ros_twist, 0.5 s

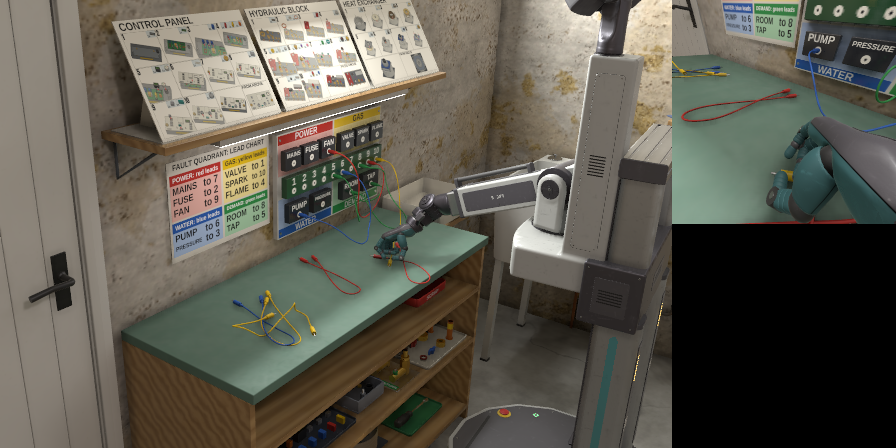R 577 29 20, -12 48 -87, 98 20 -3, 6, tips 17 30 104, 18 66 105, 6 36 87, -9 31 79, -18 32 70. Base. Camera -425 2015 1027, 48 -79 -37, -85 -53 2

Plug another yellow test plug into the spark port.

twist: {linear: {x: -0.002, y: 0.006, z: -0.040}, angular: {x: 0.01, y: 0.01, z: 0.06}}
gripper: {position: 0.007}
thumb: {thumb_x: 0.000, thumb_y: 0.000, thumb_z: 0.000}
index: {index_x: 0.000, index_y: 0.000, index_z: 0.000}
middle: {middle_x: 0.000, middle_y: 0.000, middle_z: 0.000}
ring: {ring_x: 0.000, ring_y: 0.000, ring_z: 0.000}
little: {little_x: 0.000, little_y: 0.000, little_z: 0.000}
cmd_vel: {linear: {x: 0.000, y: 0.000}, angular: {z: 0.000}}
